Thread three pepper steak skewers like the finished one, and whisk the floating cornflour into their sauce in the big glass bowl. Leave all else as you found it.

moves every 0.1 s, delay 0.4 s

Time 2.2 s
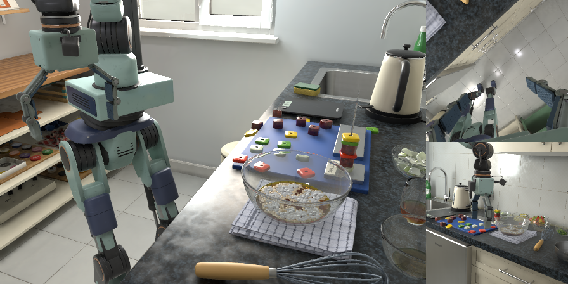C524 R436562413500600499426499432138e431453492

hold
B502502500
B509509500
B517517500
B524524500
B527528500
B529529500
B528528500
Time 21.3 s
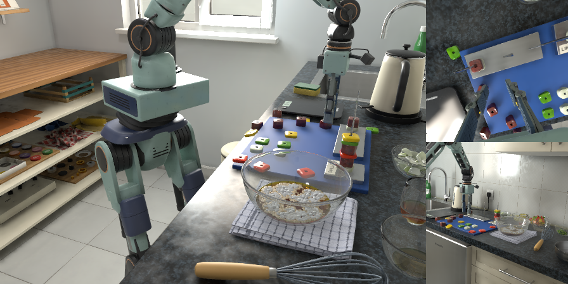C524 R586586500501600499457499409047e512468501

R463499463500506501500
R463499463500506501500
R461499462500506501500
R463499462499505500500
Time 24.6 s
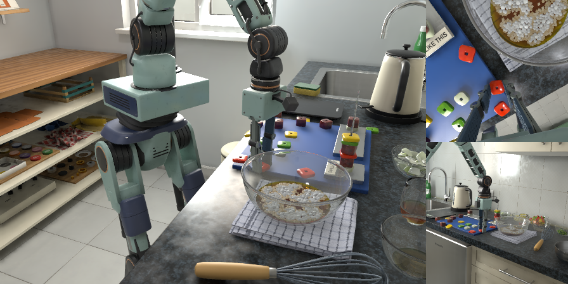C524 R531597447501600500434500425033e485462483

R537480527500495500500e508499509
R537480528500495500500e509501506
R538481529501495500500
R537482529501495500500
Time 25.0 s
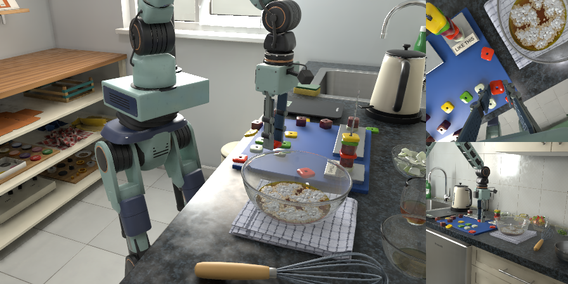C524 R541584455501600499437500422033e484457491

R538481529500495500500
R537481528500495500500
R537481528500495500500
R536481528500495499500
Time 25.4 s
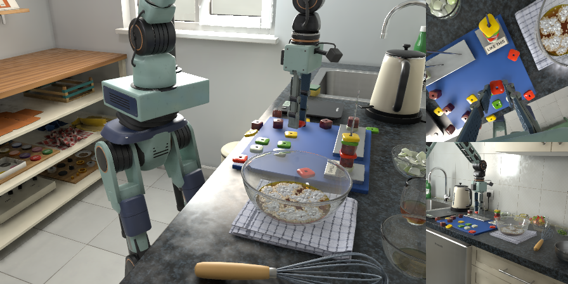C524 R558575467501600499444500417033e488457495

R537481528500495499500
R538485528500495500500
R540489530500495500500
R540495530500495500500
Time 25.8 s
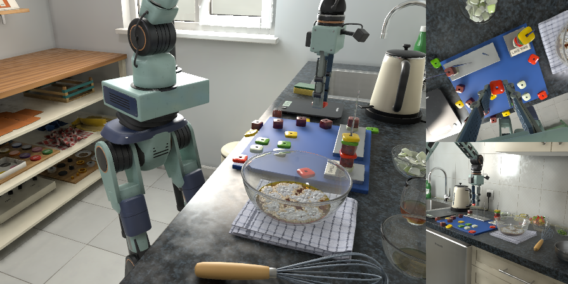C524 R574566480500600499450499413033e496459498

R539499530500495499500
R536502528501496499500
R530503523
R518503513500499499500
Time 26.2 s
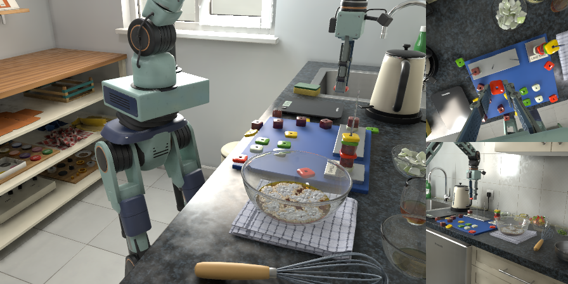C524 R592560492500600499457499410033e506464500

R506503504
R500502499
R499502499
hold
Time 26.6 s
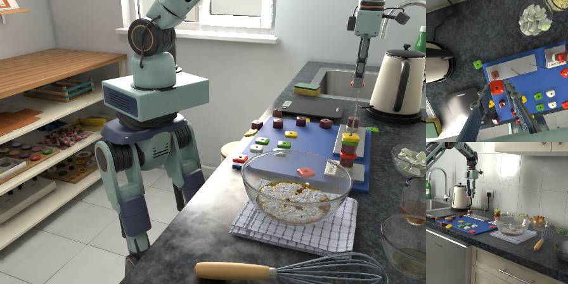C524 R606561503500600499461500408033e519474504

hold
R500500500
hold
R500501500
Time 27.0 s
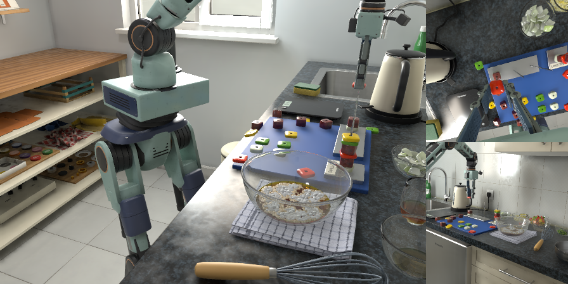C524 R607562504501600499461500408033e520475504

R501505500
R501511499
R501516499
R500521499
R500531500
R500539500
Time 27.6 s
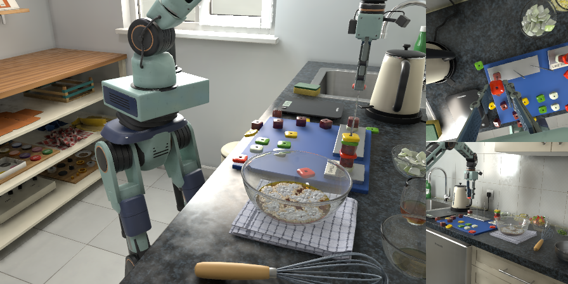C524 R607563504501600499461500408033e520475504

R500537500
R500529500
R500517500
R500507500500500500514
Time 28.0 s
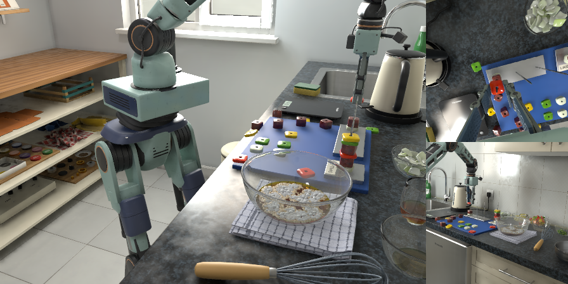C524 R607575503501600499461500408033e522477503

hold
hold
hold
hold
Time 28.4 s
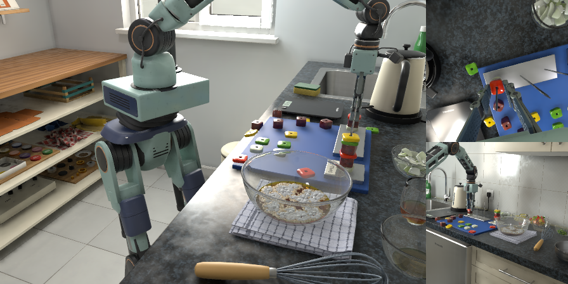C524 R607586503501600499462500408033e526482502

hold
hold
R485497506e490489498
R470495512500499500500
R460495517500497500500
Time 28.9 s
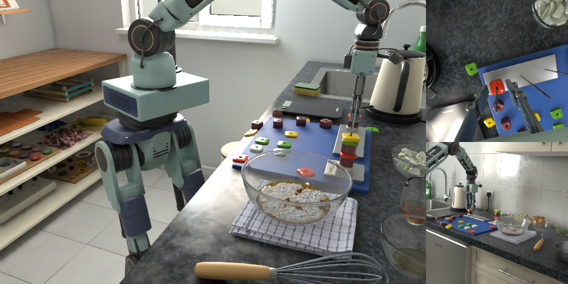C524 R607586503501600499461500408047e526482502

R455497521500495500500
R454498522500492500500
R454499522500490501500
R459504520500491501500
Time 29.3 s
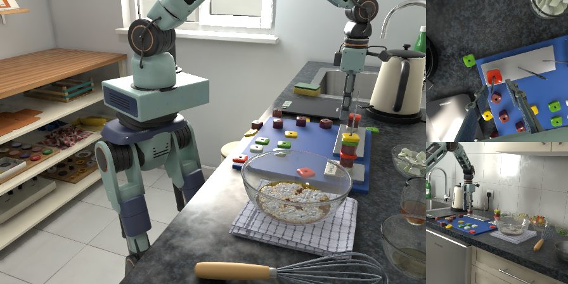C524 R599585507501600499463500407047e521477502

R469508516500493501500
R482508509
R494505503
hold
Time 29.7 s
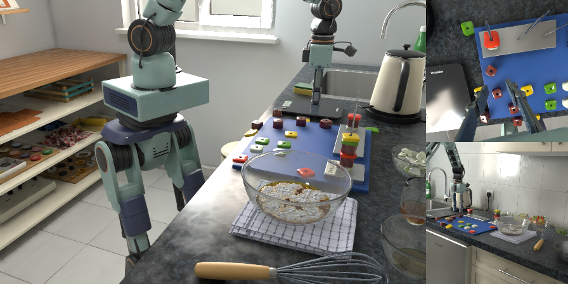C524 R579584517502600499475499403047e509464506

hold
hold
hold
R500510500500499500500
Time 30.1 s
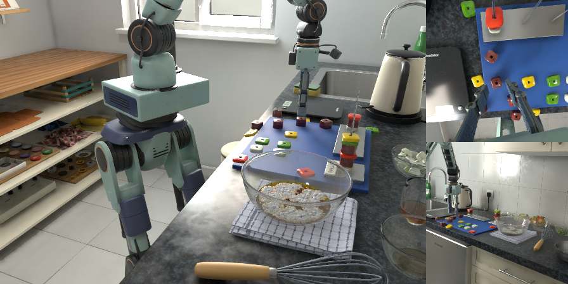C524 R572587520501600499479499402047e505461508

R501519500500498500500
R501522500
R500519500
R500512500
hold
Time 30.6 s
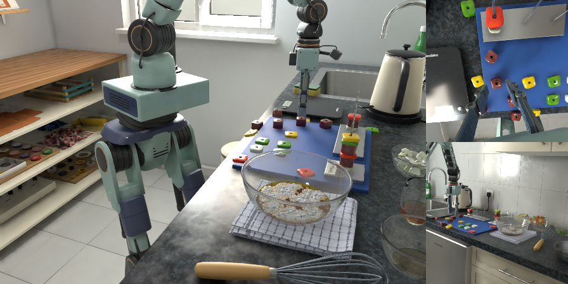C524 R572589520501600499479499402047e506462508

R500500500
R500499500500500500478
R500500500
hold
